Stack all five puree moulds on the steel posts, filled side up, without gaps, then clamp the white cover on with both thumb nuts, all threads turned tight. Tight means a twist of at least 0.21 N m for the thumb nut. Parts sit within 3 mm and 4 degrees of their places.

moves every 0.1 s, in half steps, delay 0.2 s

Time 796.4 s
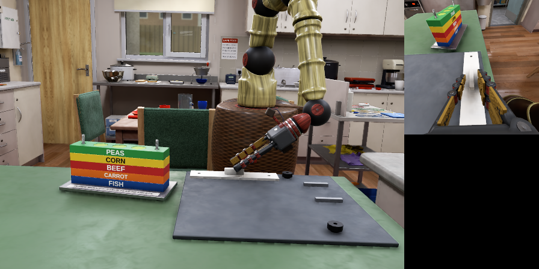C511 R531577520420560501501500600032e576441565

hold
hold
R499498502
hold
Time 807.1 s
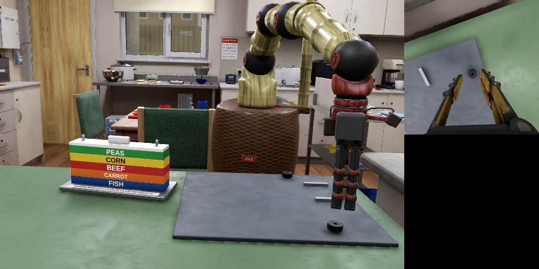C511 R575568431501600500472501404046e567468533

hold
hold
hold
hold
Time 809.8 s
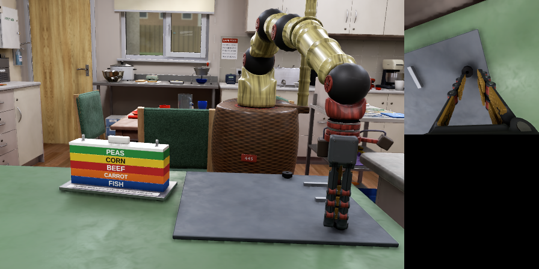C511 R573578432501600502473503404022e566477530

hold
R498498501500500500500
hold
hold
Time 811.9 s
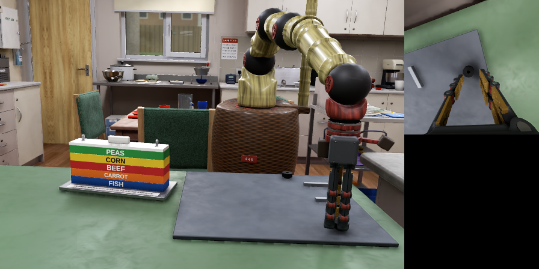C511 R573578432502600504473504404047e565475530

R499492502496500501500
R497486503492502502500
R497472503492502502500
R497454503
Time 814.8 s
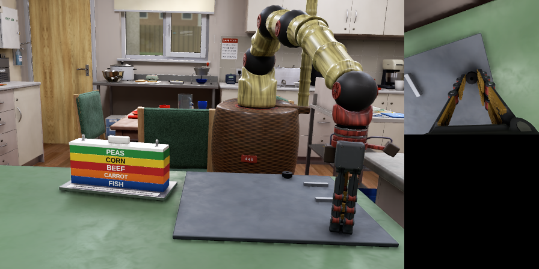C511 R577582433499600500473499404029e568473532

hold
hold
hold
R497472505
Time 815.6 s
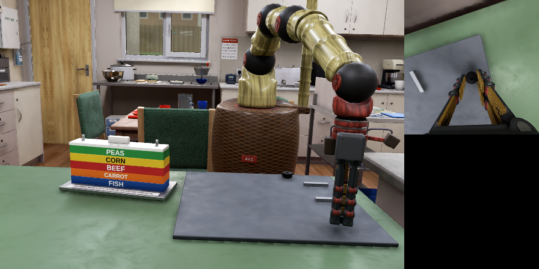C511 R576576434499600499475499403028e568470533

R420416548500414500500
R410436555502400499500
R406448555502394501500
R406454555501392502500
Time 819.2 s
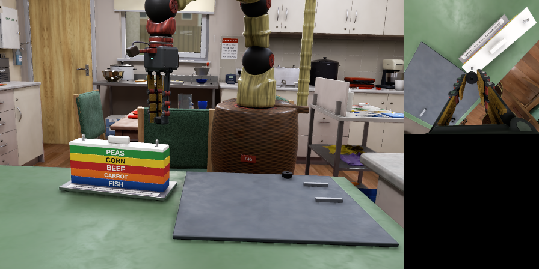C511 R474536491500600500438500578028e524425574

R493546496
R494538495498504501500
R498526501498526501500
R501512504500550500500
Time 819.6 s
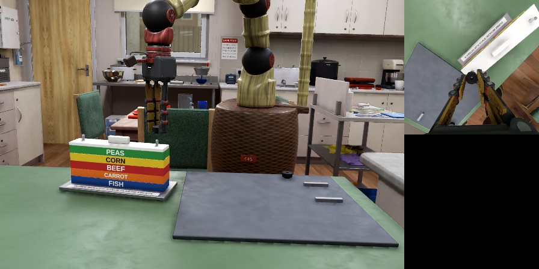C511 R472543489500600500438500578028e522429572

R503504503500566500500
R503504503500568500500
R502508501500568500500
R501508502500568500500
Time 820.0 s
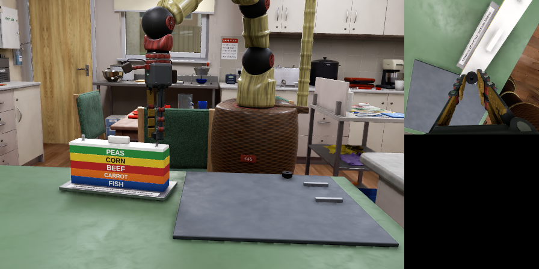C511 R472547490500600500474500597028e521430571

R501506502500568500500
R501506502500568500500
R502504501500568500500
R502506501499564498500
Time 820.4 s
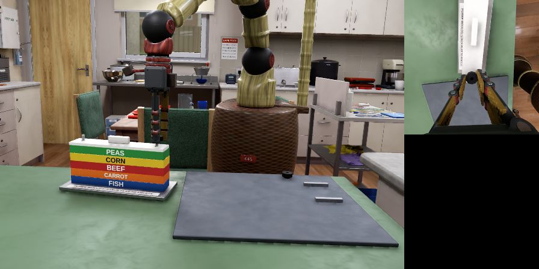C511 R472549490500600500515500599028e521431570

R502502501500542500500
hold
hold
hold
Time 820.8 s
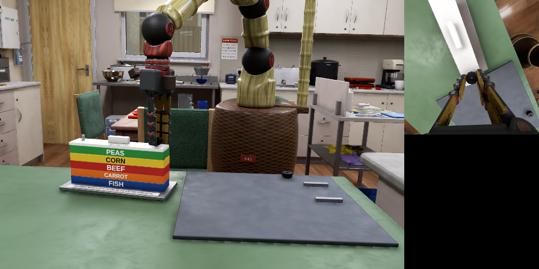C511 R472550489500600500550500587028e520431569

R503498503500514500500
R503498503500532500500
R503498503500568500500
R503498503499598498500
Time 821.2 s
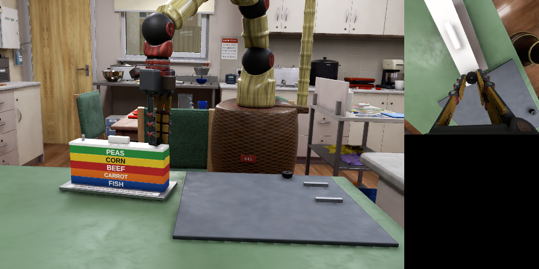C511 R472550489500600500555500584028e521431569

R505500503499618498500
R506500505499622498500
R506500505500622500500
R506500505499622498500
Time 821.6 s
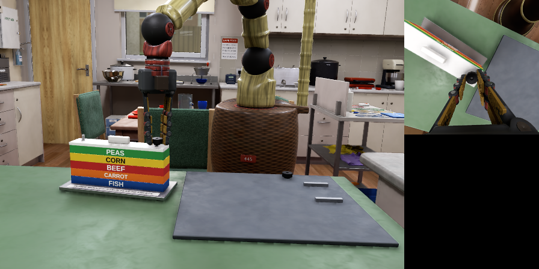C511 R471550489500600500598501520028e520431569

R507500504501622498500
R507500504501622498500
R507500504499622498500
R509500504499622498500
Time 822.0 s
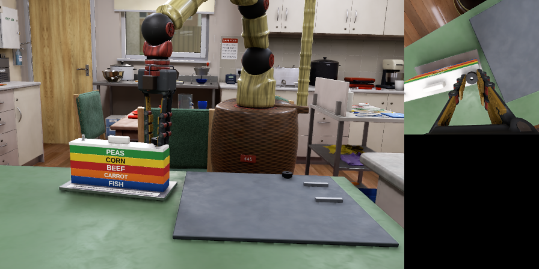C511 R471551489499600500580501440028e520431569

R509500502499622496500
R509500502499624496500
R509500502499624496500
R508498500499622498500
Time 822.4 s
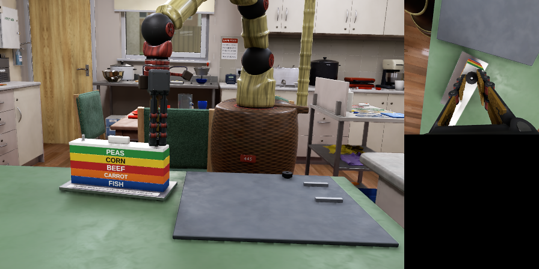C511 R471551490499600501519501402028e520431569

R508498500499622498500
R508498500498622499500
R508498498498622499500
R508498498498622499500
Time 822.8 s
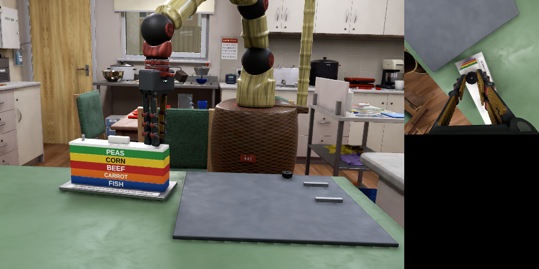C511 R471551490500600501430500428028e520430569

R508498498498622499500
R506498498498618499510
R506498498499590498509
R506498498499556498500
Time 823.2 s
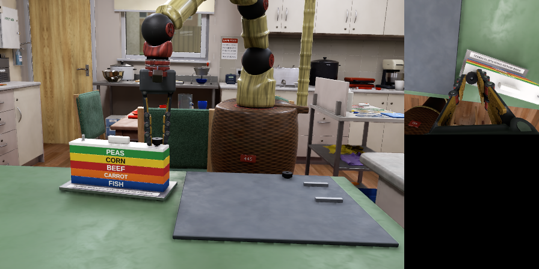C511 R472551490500600500400500504028e520430569

R506498498498526499500
Re500522500
hold
hold
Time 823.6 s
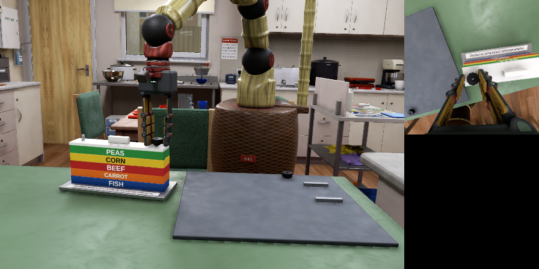C511 R472551489500600500404500529037e520430568

hold
hold
R501498502
hold
hold
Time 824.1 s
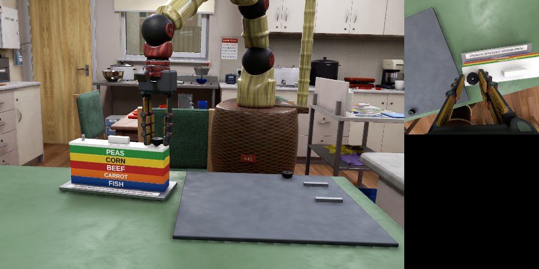C511 R472551490500600500404501529037e520431569

hold
R502496501500486500500
R502496501500468500500
R501496502501432502500
R501496502501400502500
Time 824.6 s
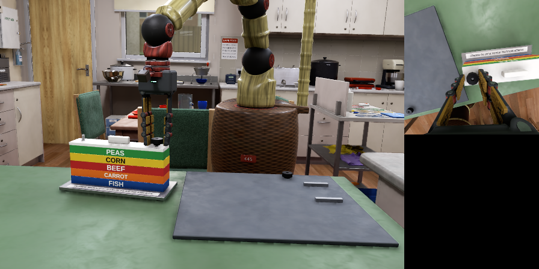C511 R472551490501600500403501523037e520431569

R502496501500382500500
R502496501500378500500
R501496502500378500500
R501496502498378501500
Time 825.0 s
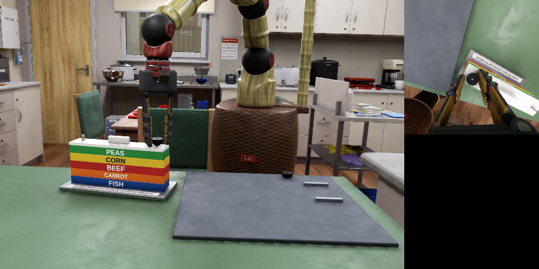C511 R472551490501600500410501457037e520431569

R501496502498378501500
R501496502501378502500
R501496502501378502500
R502496501500378500500
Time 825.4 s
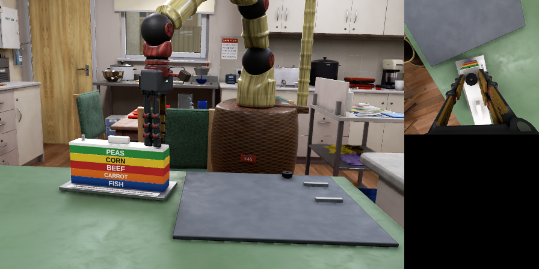C511 R472551489500600500484500401037e520430569

R503496503500378500500
R503496503501378502500
R501496502499378502500
R500494500498378501500
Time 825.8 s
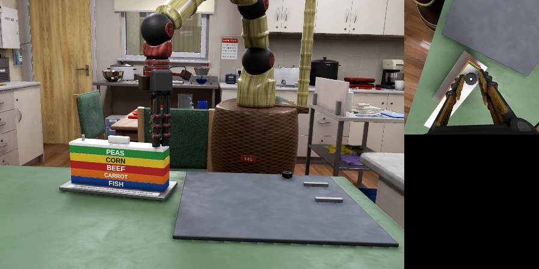C511 R472551490500600501563501423037e520430568

R500494500500378500500
R501496502501378502500
R502496501501378502500
R502494501500378500500
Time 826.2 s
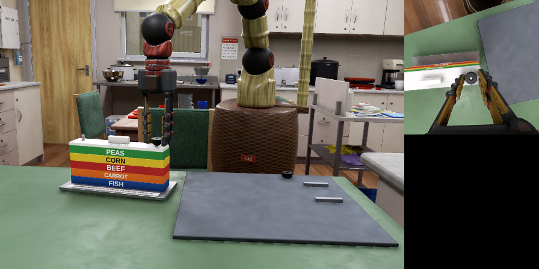C511 R472550489500600500599500486037e520430568

R502494501500378500500
R501496502498378501500
R501496502498378501500
R501496502499378502500
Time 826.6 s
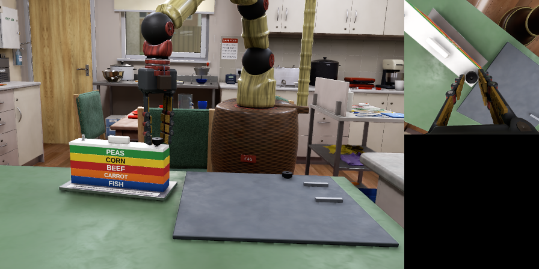C511 R472550489500600500569500573037e520429568

R501496502501378502500
R502496501501378502500
R502496501500378500500
R503496503500382500481
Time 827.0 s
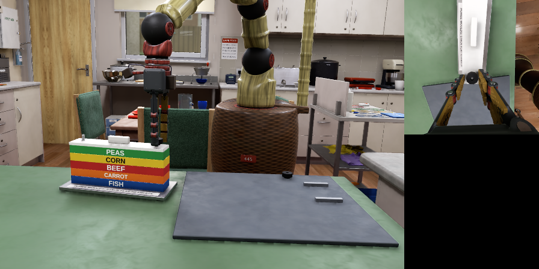C511 R471550489500600500501500600037e520429568

R501496502498412501500
R501496502498448501500
R501496502500488500500
R502496501500522500500
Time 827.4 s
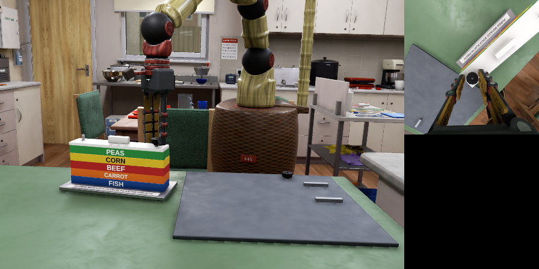C511 R472550489500600500436500577037e520429568

R502496501500566500500
R504496501500600500500
R504496501500620500500
R504496501500624500500
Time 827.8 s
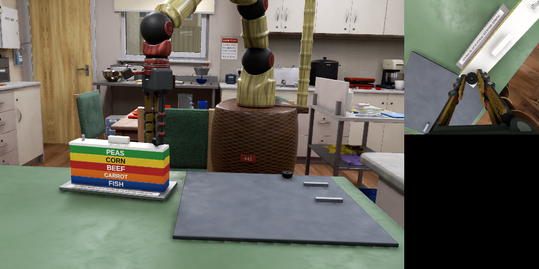C511 R471550490500600500457500590029e520429568

R504496501499624498500
R504496499499622498500
R504496499499622498500
R504496499499624498500
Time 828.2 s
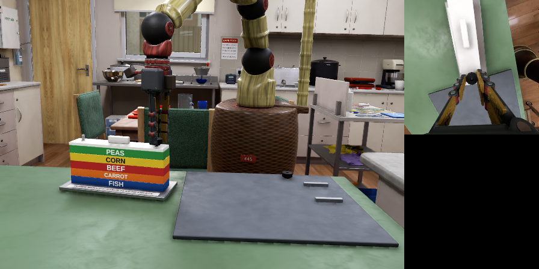C511 R471550490500600500549500587028e520428568

R504496499499624498500
R504496499499624498500
R503496497499622498500
R503496497498622499500
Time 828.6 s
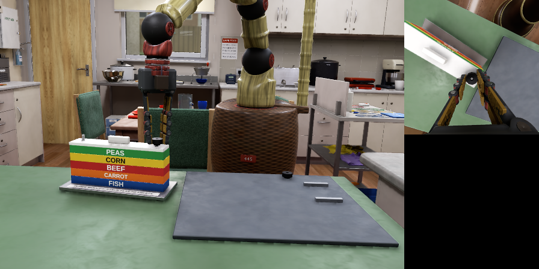C511 R471550490499600501595501531028e520428568

R503496497498624499500
R503496497498624499500
R503496497498624499500
R503496497498624499500
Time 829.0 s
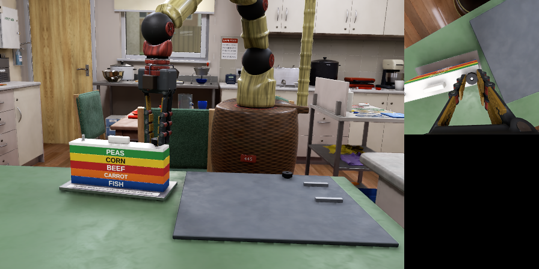C511 R471550490500600501586501449028e519428568

R503496497498624499500
R501496498498622501500
R501496498498622501500
R501496498498624501500
